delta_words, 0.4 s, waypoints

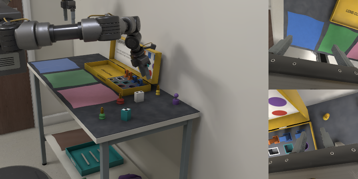R 69 541 1587, 32 93 18, 49 0 -87, 39. L -394 343 2039, 0 100 0, 53 0 -85, 110. Base. Camera 1436, 1 36 93, 100 -2 0

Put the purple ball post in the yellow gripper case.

R right 109 down 5 near 118 tipaway 2 tipright 3 L right 0 B500500500
